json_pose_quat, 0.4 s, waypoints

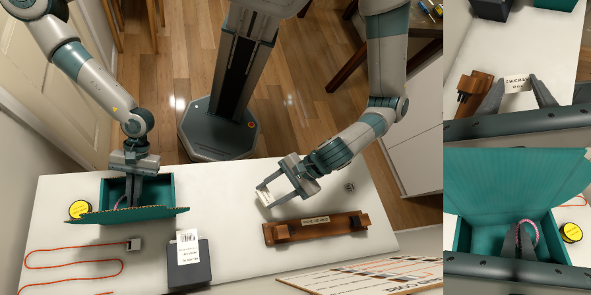R 713 -167 60, 70 11 -71, 16 -99 0, 7. L 563 225 76, 36 -35 -86, -69 -73 0, 59. Base. Camera 780 21 782, -43 2 -90, -27 95 15
{"right": {"position": [0.713, -0.167, 0.060], "rotation": [0.031, -0.921, -0.074, -0.381], "gripper": 0.007}, "left": {"position": [0.563, 0.225, 0.076], "rotation": [0.096, 0.897, -0.356, 0.241], "gripper": 0.059}, "base": [0.000, 0.000, 0.000]}

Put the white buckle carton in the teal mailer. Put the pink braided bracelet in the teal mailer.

{"right": {"position": [0.710, -0.156, 0.023], "rotation": [0.032, -0.921, -0.074, -0.382], "gripper": 0.000}, "left": {"rotation": [0.096, 0.897, -0.356, 0.242], "gripper": 0.050}}
